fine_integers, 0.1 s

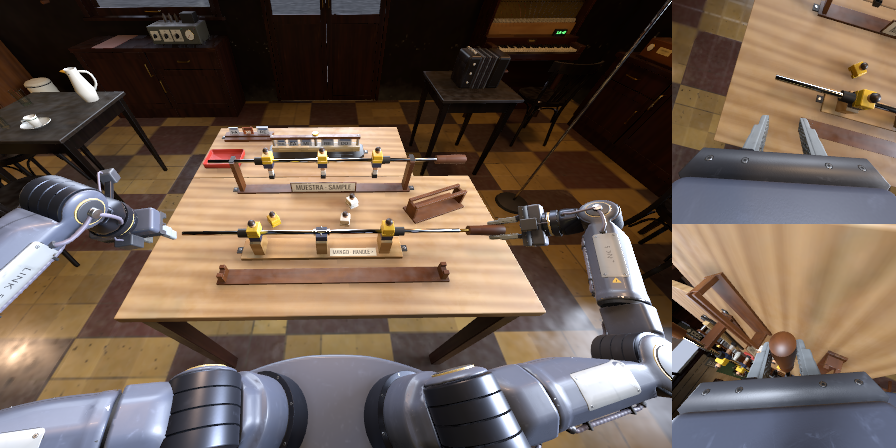R 510 -484 94, 37 64 -67, -87 -1 -50, 33. L 397 417 216, 41 8 -91, 20 -98 0, 42. Base. Head 0 50. Camera 49 -1 675, 64 0 -77, 0 -100 0
50987,-48381,9397,-17914,14534,1606,3318,39675,41720,21565,-30147,-2973,-6618,4249,0,0,0,-16,8718

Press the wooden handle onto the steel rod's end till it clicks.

50875,-47518,9409,-17896,14505,1647,2381,39621,41742,21580,-30150,-2997,-6632,4249,2,-16,0,-10,8718
